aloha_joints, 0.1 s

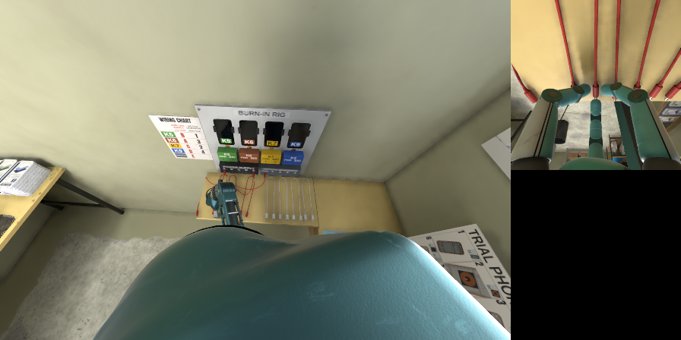R joints 13 5 90 29 -72 140, 430 -23 23, -14 9 -99, -89 -45 8, 19, tips 0 -18 152, 15 9 152, -16 9 152. Torso joints 774. Base. Head -30 57. Camera 91 -34 855, 47 -27 -84, -49 -87 0
[0.234, 0.085, 1.564, 0.502, -1.260, 2.438, 0.13, 0.000, -0.018, 0.152, 0.015, 0.009, 0.152, -0.016, 0.009, 0.152, 0.774, 0.000, 0.000, 0.000, -0.516, 1.001]

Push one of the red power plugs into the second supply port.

[0.233, 0.083, 1.551, 0.505, -1.244, 2.431, 0.13, 0.000, -0.019, 0.152, 0.015, 0.009, 0.151, -0.016, 0.009, 0.152, 0.774, 0.000, 0.000, 0.000, -0.515, 1.000]
